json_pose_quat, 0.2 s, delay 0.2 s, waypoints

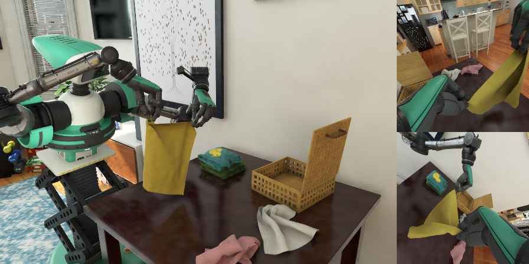R 529 -2 1092, 22 -7 -97, 29 96 -1, 0, tips 15 41 125, 25 50 126, 6 49 126, -10 43 56, -22 42 51. L 526 204 1017, -10 -44 -89, -98 21 0, 0, tips 14 -41 125, 24 -49 125, 4 -45 124, -10 -43 56, -22 -42 51. Camera 1264 -603 1352, -63 71 -32, 75 66 -3
{"right": {"position": [0.529, -0.002, 1.092], "rotation": [0.112, 0.145, 0.983, -0.019], "gripper": 0.000, "thumb": [0.015, 0.041, 0.125], "index": [0.025, 0.050, 0.126], "middle": [0.006, 0.049, 0.126], "ring": [-0.010, 0.043, 0.056], "little": [-0.022, 0.042, 0.051]}, "left": {"position": [0.526, 0.204, 1.017], "rotation": [0.181, 0.610, -0.758, 0.147], "gripper": 0.000, "thumb": [0.014, -0.041, 0.125], "index": [0.024, -0.049, 0.125], "middle": [0.004, -0.045, 0.124], "ring": [-0.010, -0.043, 0.056], "little": [-0.022, -0.042, 0.051]}}

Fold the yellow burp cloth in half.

{"right": {"position": [0.540, -0.009, 1.084], "rotation": [0.072, 0.267, 0.961, -0.013], "gripper": 0.001, "thumb": [0.016, 0.062, 0.117], "index": [0.022, 0.041, 0.122], "middle": [0.005, 0.039, 0.120], "ring": [-0.010, 0.042, 0.056]}, "left": {"position": [0.537, 0.204, 1.028], "rotation": [0.149, 0.623, -0.758, 0.124], "thumb": [0.017, -0.061, 0.117], "index": [0.021, -0.039, 0.121], "middle": [0.005, -0.039, 0.120], "ring": [-0.011, -0.043, 0.056], "little": [-0.021, -0.041, 0.052]}}
